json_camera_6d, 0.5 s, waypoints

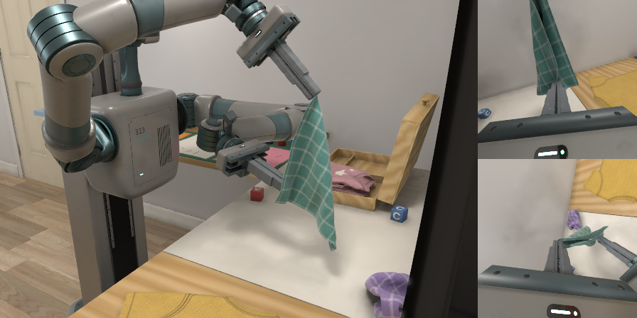R 143 -133 820, 61 79 -11, -60 55 59, 1. L 106 62 913, 68 47 -57, -72 24 -65, 2. Base. Camera 549, -1 -94 -33
{"right": {"position": [0.143, -0.133, 0.820], "rotation": [-0.517, 0.294, -0.804, -0.600, 0.545, 0.585], "gripper": 0.001}, "left": {"position": [0.106, 0.062, 0.913], "rotation": [0.170, -0.847, -0.504, -0.717, 0.245, -0.653], "gripper": 0.002}, "base": [0.000, 0.000, 0.000]}

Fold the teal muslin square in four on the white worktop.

{"right": {"position": [0.141, -0.128, 0.815], "rotation": [-0.509, 0.314, -0.802, -0.627, 0.504, 0.595], "gripper": 0.000}, "left": {"position": [0.146, 0.034, 0.953], "rotation": [0.115, -0.801, -0.588, -0.898, 0.169, -0.406], "gripper": 0.000}, "base": [0.000, 0.000, 0.000]}
